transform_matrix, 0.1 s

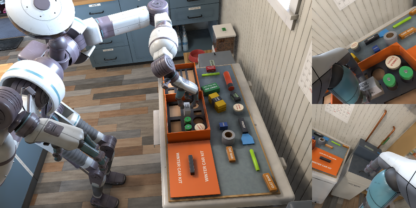R 426 -503 418, 0 -1 -100, 100 0 0, 119, tips 21 -14 152, 30 130 154, 6 130 155. L 663 44 101, -8 -8 -99, -97 -23 9, 13, tips 22 -35 153, 23 -80 154, 9 -56 79. Base. Camera 801 -865 1018, -22 69 -69, 97 19 -13
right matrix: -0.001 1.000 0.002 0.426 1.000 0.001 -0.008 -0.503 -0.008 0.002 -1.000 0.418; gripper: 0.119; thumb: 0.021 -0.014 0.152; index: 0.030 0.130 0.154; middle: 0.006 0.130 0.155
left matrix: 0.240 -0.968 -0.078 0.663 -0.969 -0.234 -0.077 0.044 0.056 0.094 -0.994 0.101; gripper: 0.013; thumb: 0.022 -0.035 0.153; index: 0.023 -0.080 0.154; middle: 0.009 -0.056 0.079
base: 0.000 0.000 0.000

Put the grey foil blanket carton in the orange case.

right matrix: -0.001 1.000 0.003 0.426 1.000 0.001 -0.007 -0.503 -0.007 0.003 -1.000 0.418
left matrix: 0.241 -0.967 -0.081 0.663 -0.968 -0.233 -0.088 0.044 0.066 0.099 -0.993 0.097; gripper: 0.000; thumb: 0.022 -0.042 0.151; index: 0.024 -0.072 0.152
